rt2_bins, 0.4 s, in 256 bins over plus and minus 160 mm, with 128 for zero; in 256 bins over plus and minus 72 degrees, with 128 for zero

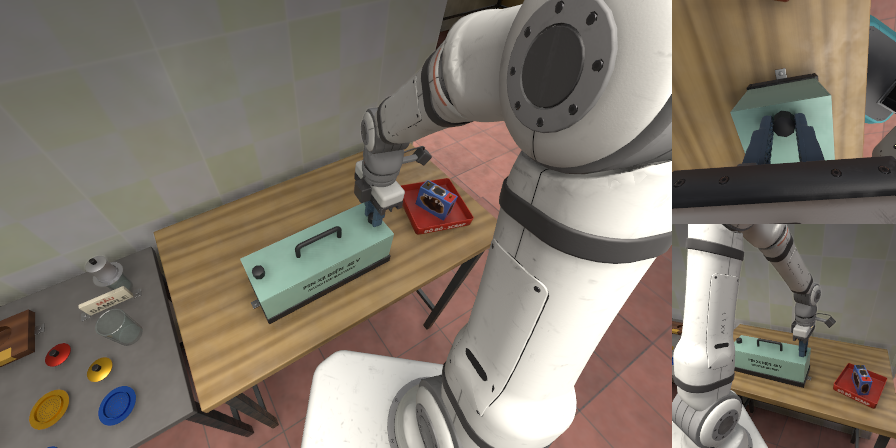R 433 140 880, 0 0 -100, -84 -55 0, 23. Base. Head 8 53. Camera -3 161 1410, 60 9 -79, 14 -99 0

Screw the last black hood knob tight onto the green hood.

0 127 128 128 129 128 44 254 128 128 128 128 128
